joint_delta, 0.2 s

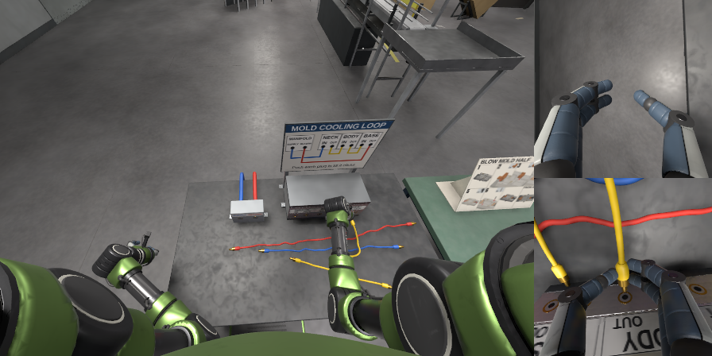R joints 11 -3 90 -36 -76 -94, 450 -348 62, 9 6 -99, -1 100 6, 11, tips 0 -14 144, 12 14 146, -12 13 146. L joints 52 -14 109 19 -93 17, 358 500 141, 47 47 -75, -11 -81 -58, 30, tips 0 24 145, 12 -23 147, -12 -23 147. Torso joints 822. Base. Camera 103 -4 977, 57 -3 -82, -6 -100 0

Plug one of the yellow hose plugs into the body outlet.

R497518484500497501489t500527485i500474487m500474487 L499500500500500500501t500500500i500500500m500500500 B500500500
